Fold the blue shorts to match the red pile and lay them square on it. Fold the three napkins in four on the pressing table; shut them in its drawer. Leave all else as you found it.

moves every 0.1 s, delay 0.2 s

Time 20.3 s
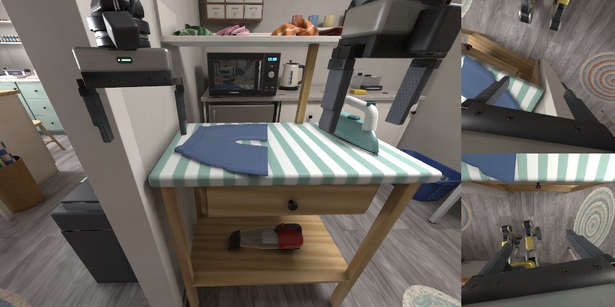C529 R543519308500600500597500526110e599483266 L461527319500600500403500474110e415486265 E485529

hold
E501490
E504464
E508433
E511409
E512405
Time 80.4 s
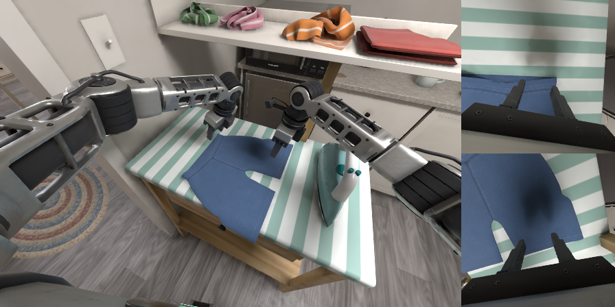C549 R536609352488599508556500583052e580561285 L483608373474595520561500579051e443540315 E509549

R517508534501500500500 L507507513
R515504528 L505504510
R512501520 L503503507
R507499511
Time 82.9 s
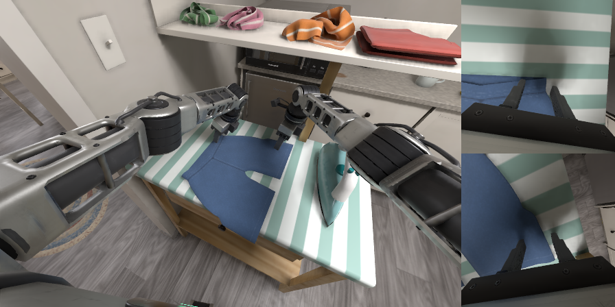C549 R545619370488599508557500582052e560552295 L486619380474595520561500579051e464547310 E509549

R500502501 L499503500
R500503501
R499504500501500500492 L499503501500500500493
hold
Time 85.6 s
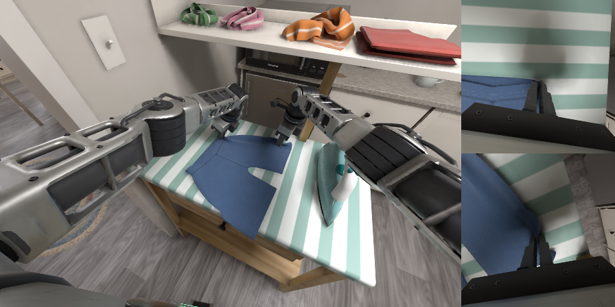C549 R545620371488599509557499582007e559551295 L487619380474595520562500579006e466548310 E509549

hold
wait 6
R502504499
hold
R502504500499500500495
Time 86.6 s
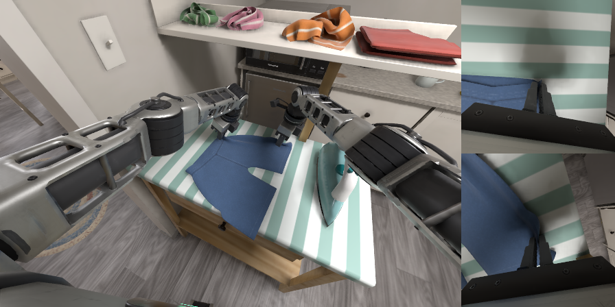C549 R545620371488599509557499582007e559551295 L487619380474595520562500579006e465548310 E509549

hold
hold
hold
hold
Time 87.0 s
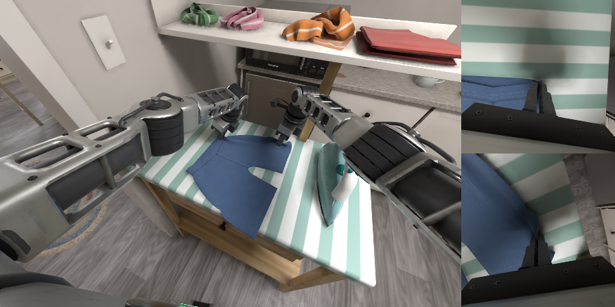C549 R545620371487599509557500582004e558551296 L487619380474595520562500579006e465547310 E509549

hold
hold
hold
R502505499
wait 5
R502504499
hold
R502505499
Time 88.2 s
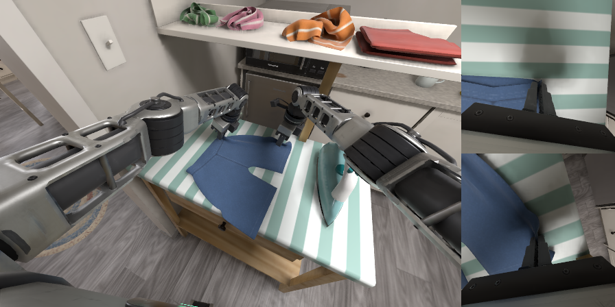C549 R545620371487599509557500582004e558551295 L487619380474595520562500579006e465547310 E509549

hold
hold
hold
hold
hold
hold
R502504499
hold
R502505499
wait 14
R501502497 L498501500
R500499494 L498499498
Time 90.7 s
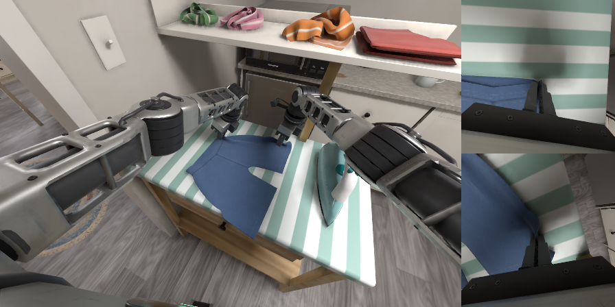C549 R545620371487599509557500582004e558551295 L487619380474595520562500579006e465547310 E509549

R499494490 L497495496
R497489487500501499500 L496490494501499500500
R495487485 L495488494
R495486484501500499500 L495488494502500499500
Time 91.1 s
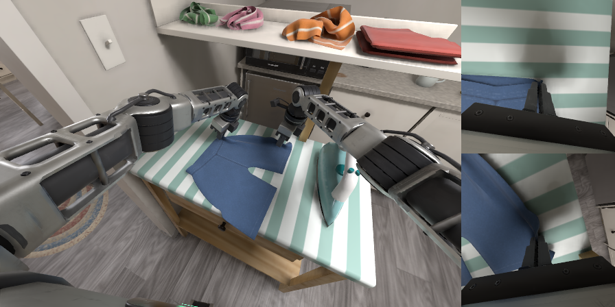C549 R544618367488599509557500582004e565555293 L486617378474595520561500579006e460547311 E509549

R495485485503500498500 L495488493504500498500
R494485485505500497500 L495488492505500498500
R493485485505500497500 L495488492505500497500
R493486485505500497500 L495489492505499497500
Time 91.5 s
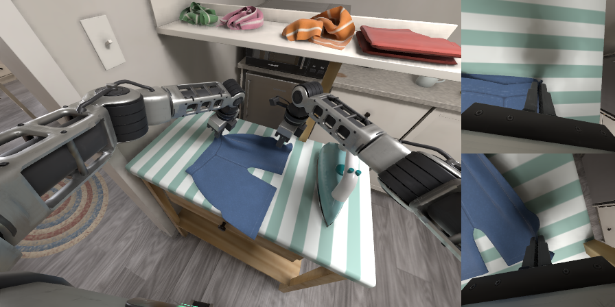C549 R541611361491599513558495582004e575559288 L484612375476594524561495579006e447544314 E509549

R493486486505500498500 L495491493505499498500
R493486485504499498500 L496492492505499498500
R492486485504498498500 L496493492505499497500
R492487485504498499500 L495494491504498497500
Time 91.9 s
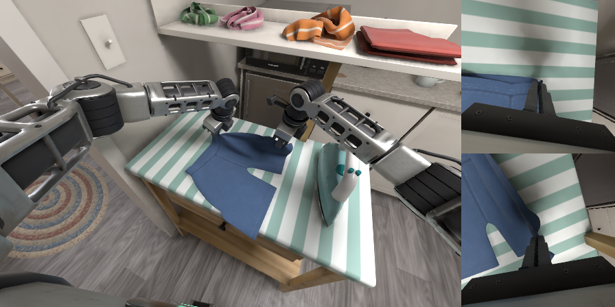C549 R538605354494598521557486581004e581562284 L482608372480593532560486579006e436541315 E509549

R492487485503498499500 L496495491503498498500
R492487484503497499500 L496495491504498498500
R491488484503497499500 L495495491504498497500
R491488483503497499500 L495496490504497497500e487495498
